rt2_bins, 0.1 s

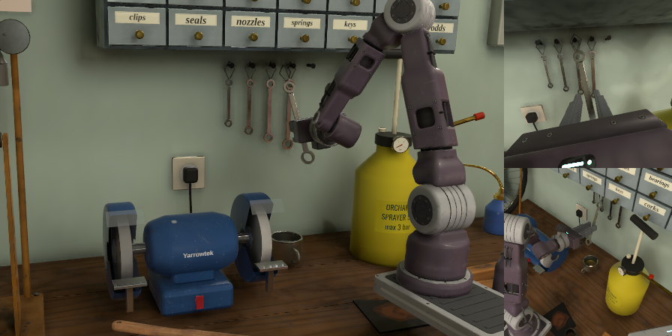R 564 -13 342, 96 -25 -11, -24 -96 15, 28. Camera -569 754 555, 85 -48 -23, -49 -87 3

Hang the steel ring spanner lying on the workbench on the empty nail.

0 135 118 127 129 119 126 255
